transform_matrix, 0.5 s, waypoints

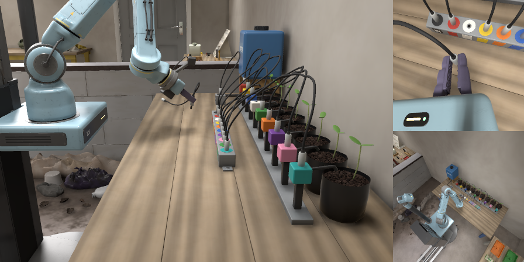R 509 4 109, 69 31 -66, 41 -91 0, 11. Base. Camera 529 -1087 359, 0 95 -31, 100 0 -1
matrix: 0.600 0.407 0.688 0.509 0.268 -0.913 0.307 0.004 0.754 0.000 -0.657 0.109; gripper: 0.011
base: 0.000 0.000 0.000

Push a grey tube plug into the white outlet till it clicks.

matrix: 0.480 0.004 0.877 0.545 0.004 -1.000 0.002 0.008 0.877 0.002 -0.480 0.093; gripper: 0.000
